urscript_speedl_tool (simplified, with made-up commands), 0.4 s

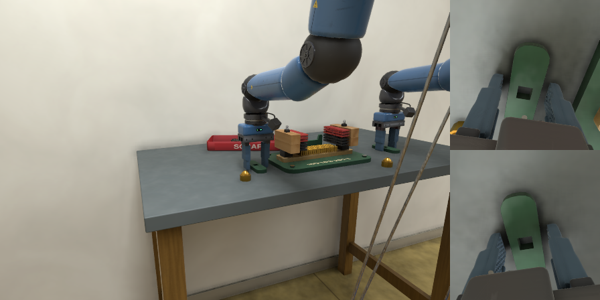R 567 249 963, 0 100 0, 95 0 33, 48. L 85 248 800, 0 100 0, 95 0 32, 48. Base. Camera 1083, -1 25 97, 100 3 0

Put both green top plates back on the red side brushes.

right: speedl(in_tool([0.000, 0.000, 0.000, 0.00, 0.00, 0.00]), a=5)
right: rq_move(197)
left: speedl(in_tool([0.001, 0.000, 0.001, 0.00, 0.00, 0.00]), a=5)
left: rq_move(197)
set_base([0.000, 0.000, 0.000])
